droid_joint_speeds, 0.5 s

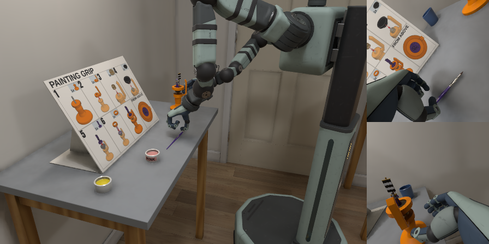R joints 77 9 58 90 -16 44 -13, 522 159 879, 18 88 -44, 98 -21 -2, 46, tips 13 10 105, 17 68 106, 3 68 105, -11 69 102. L joints 126 39 -39 124 -38 34 -45, 345 443 827, 0 0 -100, -96 -29 0, 8, tips 15 -25 91, 15 -54 91, 5 -36 63, -9 -34 56. Torso joints 743. Base. Camera -244 1151 1258, 57 -72 -40, -78 -62 0

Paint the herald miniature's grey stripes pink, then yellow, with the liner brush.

[0.00, 0.00, 0.00, 0.00, 0.00, 0.00, 0.00, 0.43, 0.000, 0.000, 0.000, 0.000, 0.000, 0.000, 0.000, 0.000, 0.000, 0.000, 0.000, 0.000, -0.09, 0.05, 0.07, -0.06, 0.00, 0.02, -0.03, 0.90, 0.000, 0.000, 0.000, 0.000, 0.000, 0.000, 0.000, 0.000, 0.000, 0.000, 0.000, 0.000, 0.000, 0.000, 0.000, 0.000]
